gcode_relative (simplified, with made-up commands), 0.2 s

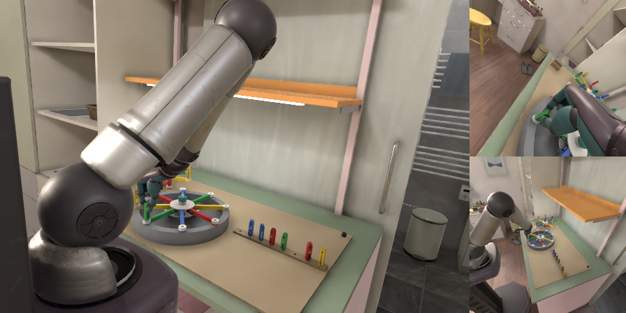R 410 235 102, 1 6 -100, 13 99 6, 0, tips 15 38 124, 16 58 125, 6 45 63, -10 43 56, -22 42 50. Base. Camera -179 -339 483, 86 45 -26, 48 -87 8

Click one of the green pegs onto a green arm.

G91 G1 X1.4 Y4.5 Z6.0
